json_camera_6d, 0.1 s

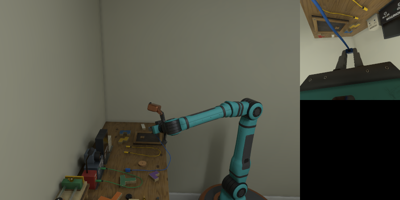R 13 186 1429, -51 16 84, -83 18 -54, 20. Camera 1731, 2 -95 -32
{"arm": {"position": [0.013, 0.186, 1.429], "rotation": [0.236, 0.971, -0.043, -0.826, 0.177, -0.535], "gripper": 0.020}}

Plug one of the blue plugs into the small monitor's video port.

{"arm": {"position": [-0.033, 0.217, 1.447], "rotation": [0.399, 0.916, -0.036, -0.624, 0.242, -0.743], "gripper": 0.000}}
